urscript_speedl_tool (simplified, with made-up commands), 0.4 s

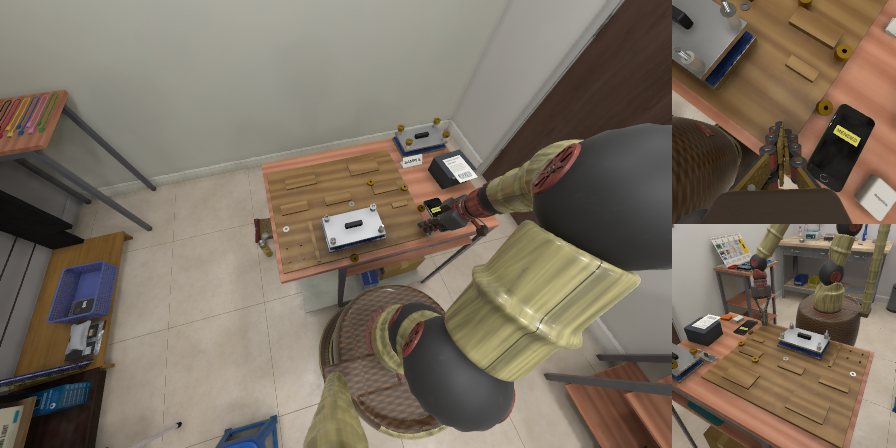R 309 729 384, -28 94 21, 61 0 79, 0. Camera 763, 0 88 47, 100 0 0

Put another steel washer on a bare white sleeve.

speedl(in_tool([-0.023, -0.001, -0.028, 0.15, -0.30, -0.49]), a=5)
rq_move(201)
